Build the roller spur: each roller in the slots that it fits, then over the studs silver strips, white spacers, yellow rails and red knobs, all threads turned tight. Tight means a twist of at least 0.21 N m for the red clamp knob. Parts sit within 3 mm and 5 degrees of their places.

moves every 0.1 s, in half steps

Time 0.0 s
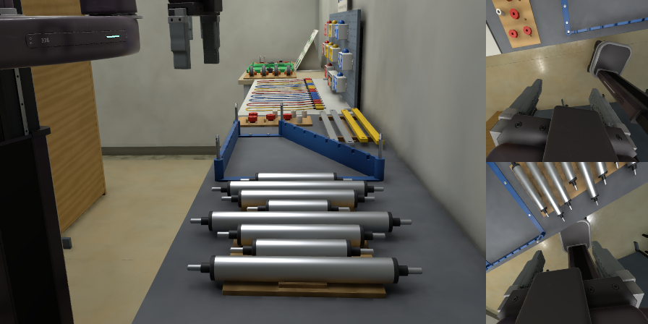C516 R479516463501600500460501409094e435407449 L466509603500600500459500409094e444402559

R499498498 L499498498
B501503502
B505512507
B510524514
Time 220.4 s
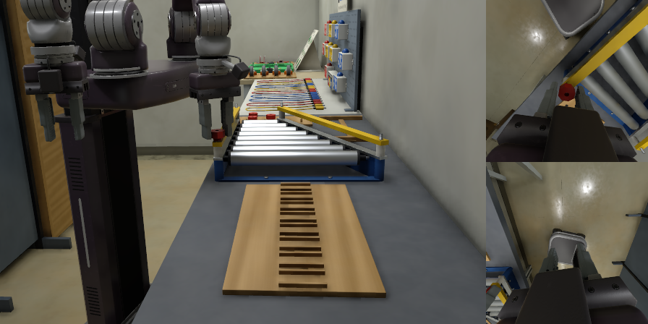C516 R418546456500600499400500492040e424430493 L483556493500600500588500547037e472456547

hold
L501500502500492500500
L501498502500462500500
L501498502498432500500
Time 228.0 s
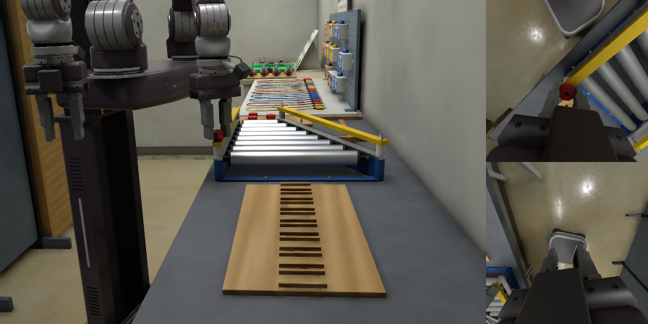C516 R418546456500600499400500492040e424430493 L483556493500600499588500548029e472457547

hold
hold
L501498502500500500510
L501498502500500500508
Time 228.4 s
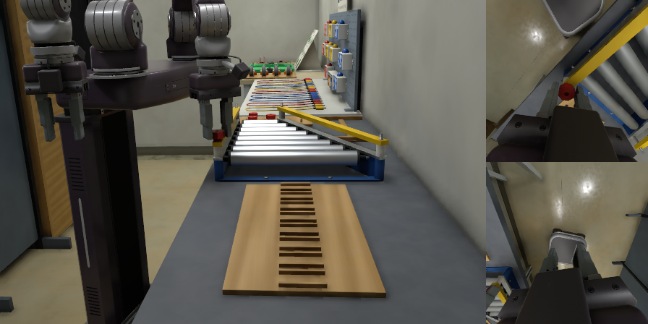C516 R418546456500600499400500492040e424430493 L483556493500600499588500547033e472457547

hold
hold
L500500502500492500500
L500500502500464500500
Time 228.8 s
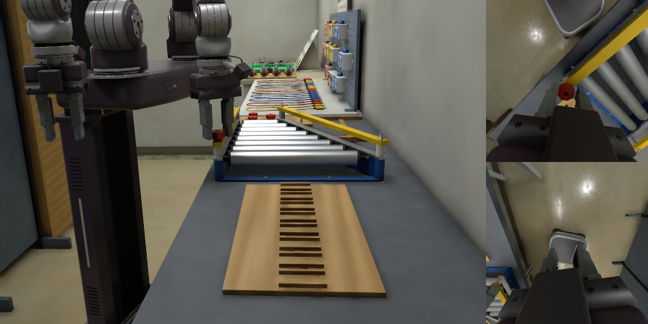C516 R418546456500600499400500492040e424430493 L483556493500600500587500549037e472457547

L500498502500432500500
L500498502500408500500
L500498502500396500500
L500500502500392500500
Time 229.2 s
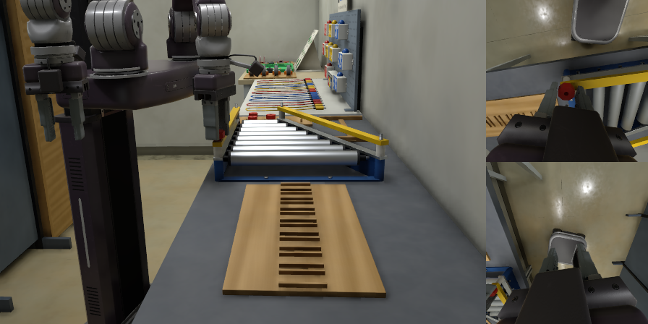C516 R418546456500600499400500492040e424430493 L483556493500600500532500595037e472457547

L500498502500390500500
L500498502500390500500
L500498502500390500500
L500500502500390500500
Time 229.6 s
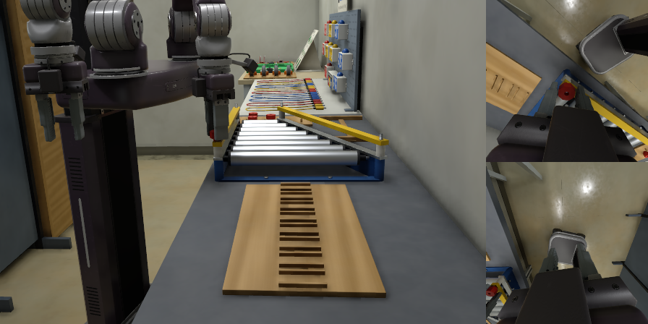C516 R418546456500600499400500492040e424430493 L483556493500600499452501588037e472457547

L500500502500390500500
L501498502500390500500
L501498502500390500500
L500498502500390500500
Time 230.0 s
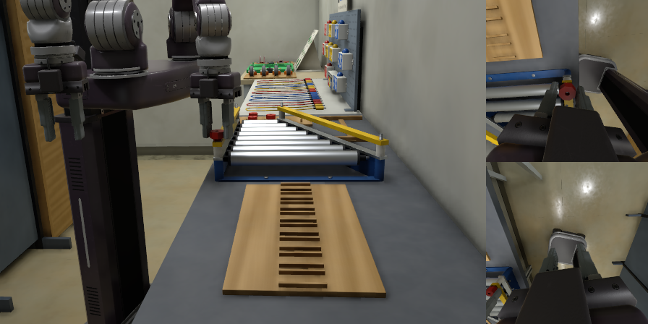C516 R418546456500600499400500492040e424430493 L483556493500600499403500525037e472457547

L500500502500390500500
L500498502500390500500
L500498502500390500500
L500498502500392500500
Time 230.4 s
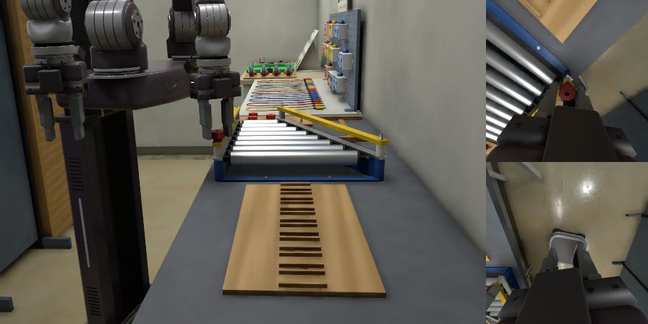C516 R418546456500600499400500492040e424430493 L483556493501600500416500446037e472457547

L500500502500392502500
L500498502500390502500
L501498502500390500500
L501498502500390500500
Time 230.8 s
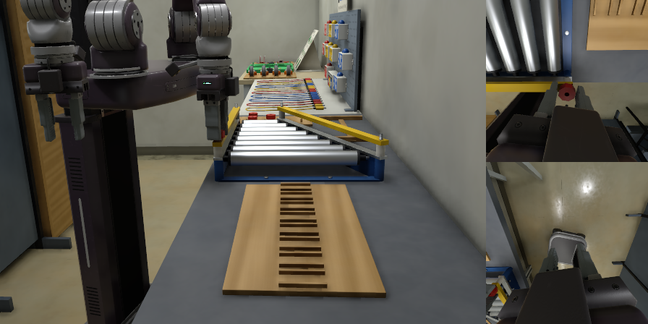C516 R418546456500600499400500492040e424430493 L483556493500600500482500402037e472457547

L500498502498390500500
L500498502498390500500
L500500502500390500500
L500500502500390500500
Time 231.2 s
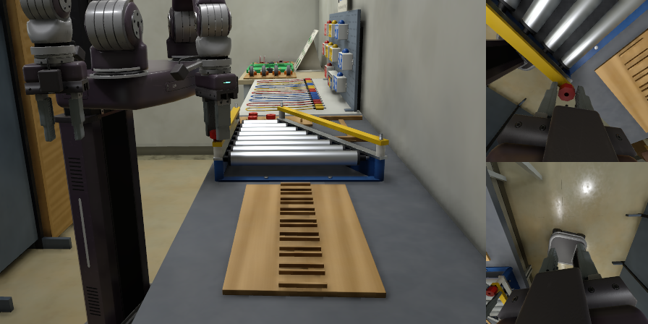C516 R418546456500600499400500492040e424430493 L483556493500600499560499420037e472457547

L500498502500394500500
L500498502500408500500
L500498502500428500500
L500498502500460500500
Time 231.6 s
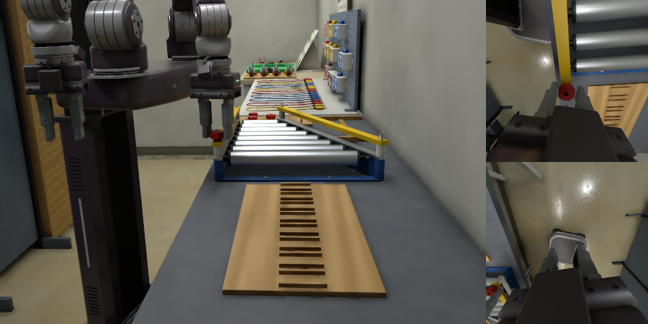C516 R418546456500600499400500492040e424430493 L483556493500600500594500466037e472457547

hold
hold
L500500502500502500463
hold
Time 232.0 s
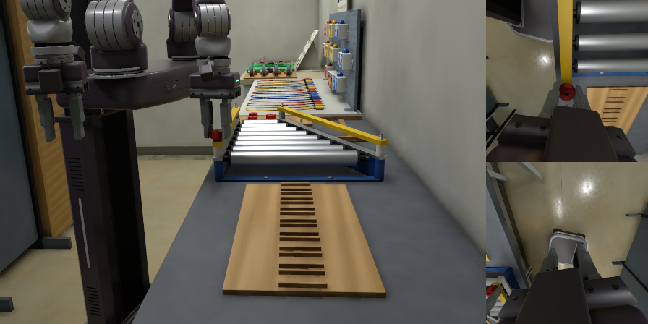C516 R418546456500600499400500492040e424430493 L483556493500600500596500471029e472457547

hold
hold
hold
L501500502500520500500
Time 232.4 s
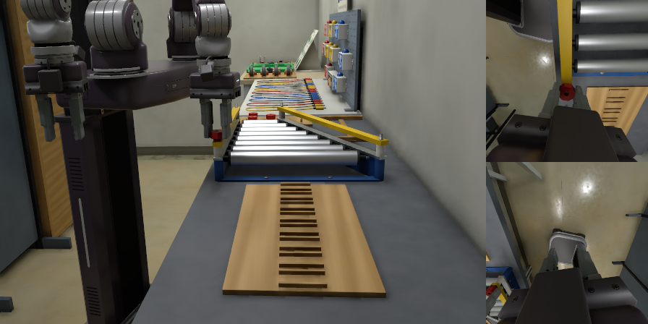C516 R418546456500600499400500492040e424430493 L483556493500600500595500470029e472457547

L501500502500552500500
L501500502498580500500
L501500502498598500500
L501500502500608500500
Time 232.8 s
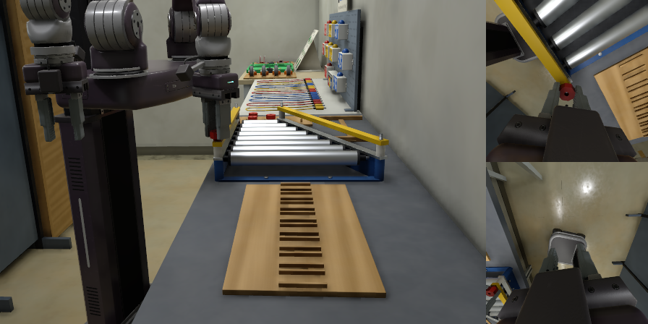C516 R418546456500600499400500492040e424430493 L483556493500600500559500420029e472457547

L501500502500610500500
L501500502500610500500
L500500502500610500500
L500500502500610500500
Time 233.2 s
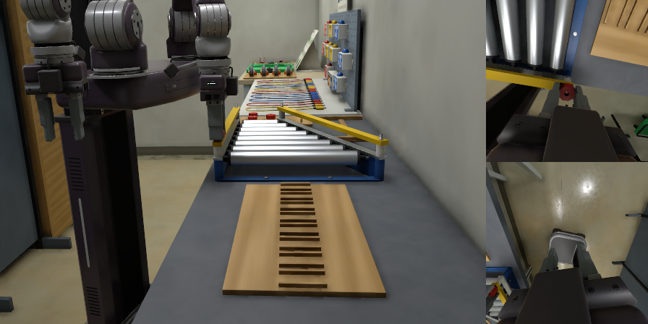C516 R418546456500600499400500492040e424430493 L483556493500600500481500402029e472457547

L501500502500610500500
L501500502500610500500
L501500502500610500500
L501500502500610500500
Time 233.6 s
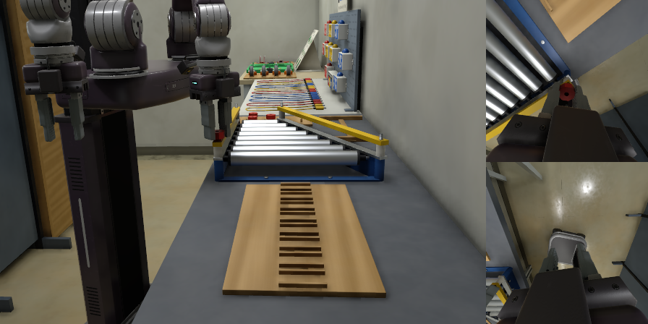C516 R418546456500600499400500492040e424430493 L483556492500600500421500438029e472457547

L501500502500610500500
L501500502500610500500
L501500502500610500500
L501500502500610500500
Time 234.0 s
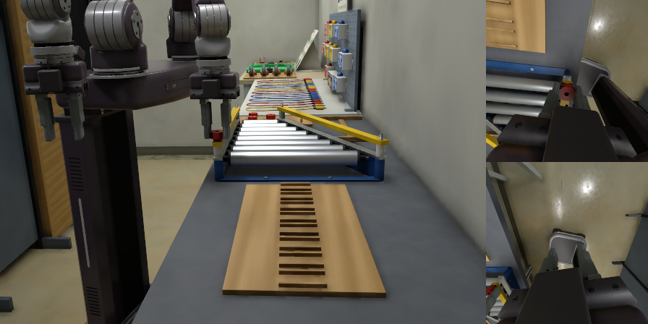C516 R418546456500600499400500492040e424430493 L483556492500600499403500526029e472457547

L501500502500610500500
L501500502500610500500
L501500502500610500500
L501500502500610500500
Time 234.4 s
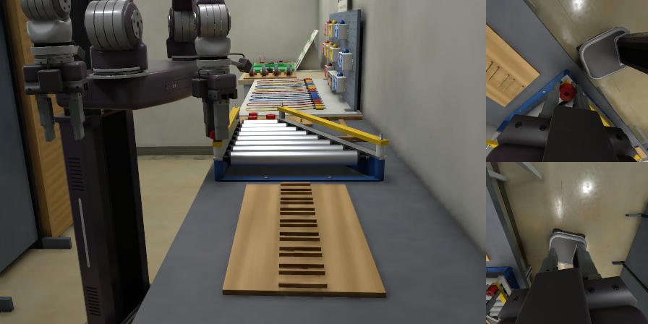C516 R418546456500600499400500492040e424430493 L483556492500600499453501588029e472457547

L501500502500610500500
L501500502500610500500
L501500502500610500500
L501500502500610500500
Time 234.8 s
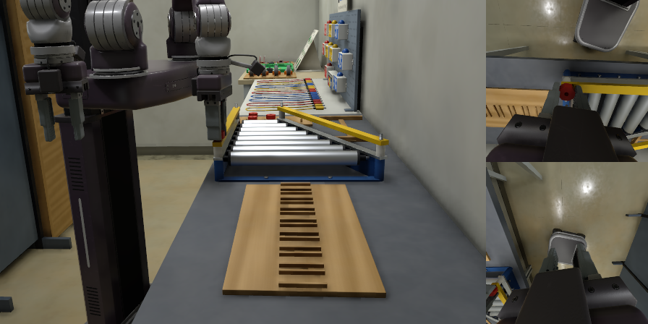C516 R418546456500600499400500492040e424430493 L483556493500600499533501594029e472457547

L501500502500610500500
L501500502500600500500
L501500502500584500500
L501500502500556500500
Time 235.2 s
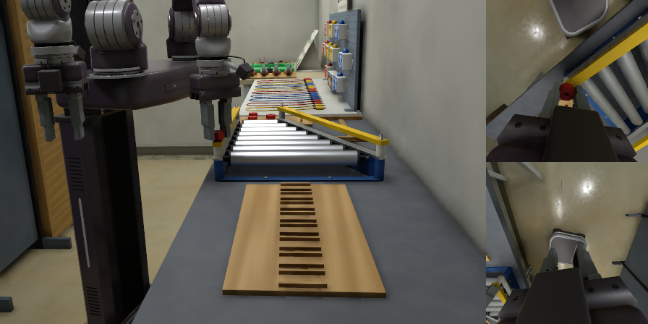C516 R418546456500600499400500492040e424430493 L483556493500600499585500552029e472457547

L501498502500524500500
hold
hold
L501498502500500500510
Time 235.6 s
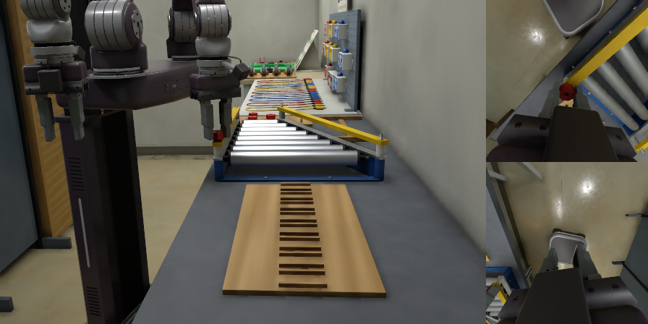C516 R418546456500600499400500492040e424430493 L483556493500600499588500547029e472457547

L501498502500500500508
hold
hold
L500500500500492500500
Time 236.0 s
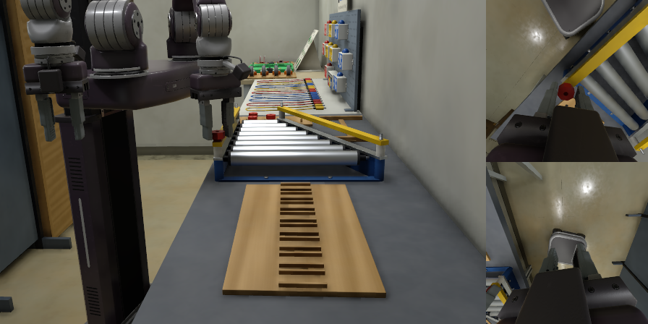C516 R418546456500600499400500492040e424430493 L483556493500600500588500547037e472457547

L500500500500464500500
L500498502500432500500
L500498502500408500500
L500498502500396500500
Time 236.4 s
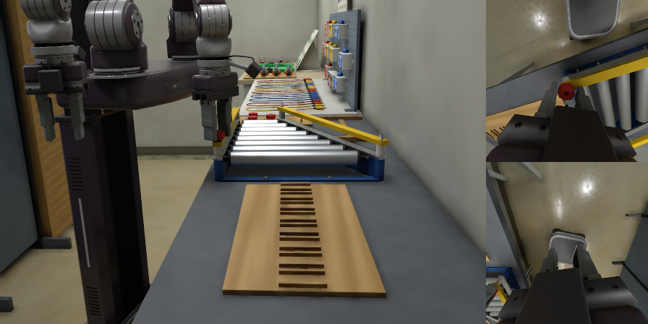C516 R418546456500600499400500492040e424430493 L483556493500600500550501586037e472457547

L500498502500390500500
L500498502500388498500
L500500502500390498500
L500500502500390500500
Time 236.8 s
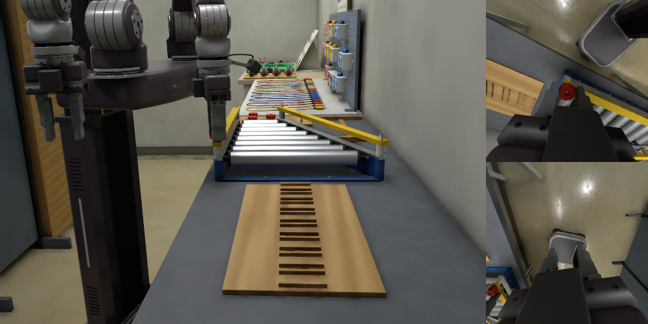C516 R418546456500600499400500492040e424430493 L483556492500600499471501596037e472457547

L501498502500390500500
L501498502500390500500
L500498502500388500500
L500498502500388500500
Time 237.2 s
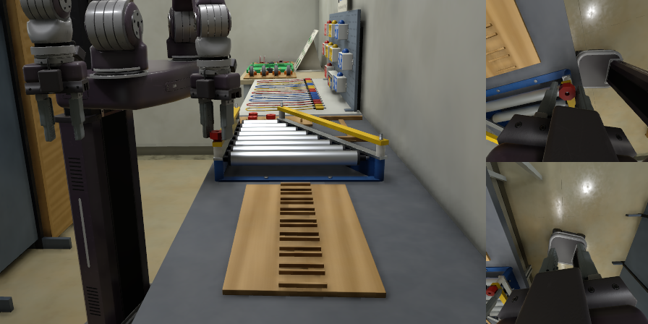C516 R418546456500600499400500492040e424430493 L483556493500600500409501543037e472457547

L500498502500390500500
L500500502500390500500
L500500502500390500500
L500498502498390500500
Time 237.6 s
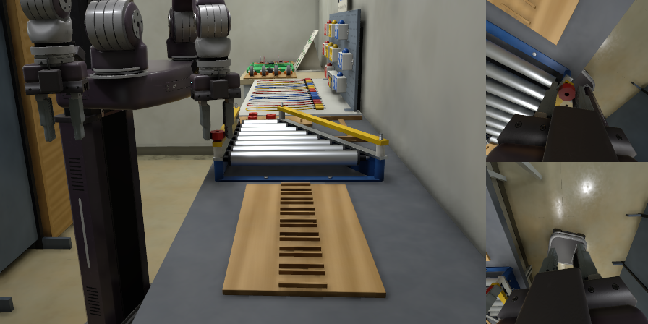C516 R418546456500600499400500492040e424430493 L483556492500600500407500463037e472457547

L500498502498390500500
L499498504500388502500
L501498504500388502500
L501498502500390500500
